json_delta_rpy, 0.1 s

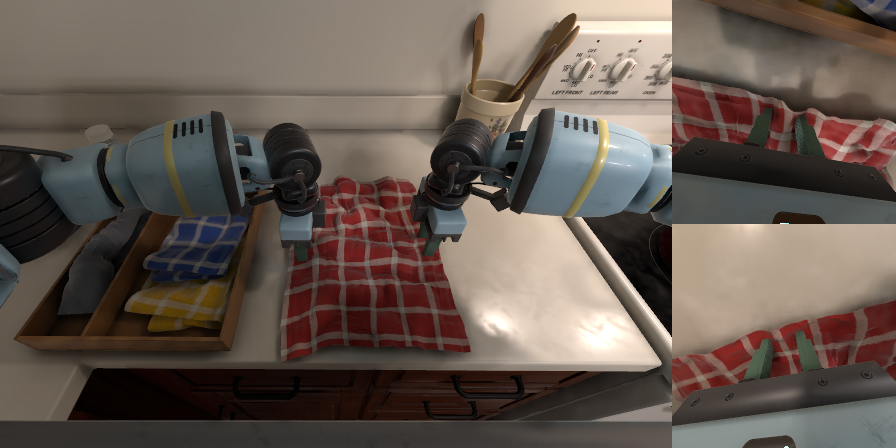R 502 -174 928, 0 0 -100, -100 -1 0, 32. L 489 63 927, 0 1 -100, 100 0 0, 33. Base. Head 0 49. Camera 158 0 1373, 66 0 -75, 0 -100 0

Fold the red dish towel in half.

{"right": {"grip": 0.26}, "left": {"grip": 0.26}}
